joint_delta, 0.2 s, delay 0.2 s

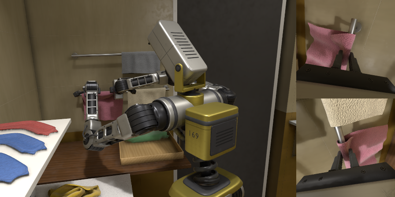R joints 109 -7 -105 69 43 -83 10, 625 58 322, 92 -21 -33, -31 14 -94, 20. L joints 56 19 -17 89 32 -67 -88, 679 182 322, 89 -29 -34, 31 -14 94, 20. Torso joints 412. Base. Camera -545 582 571, 82 -53 -23, -55 -83 -3

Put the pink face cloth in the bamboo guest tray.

R501498503493505501492507 L504498498498493497506507 B500500500
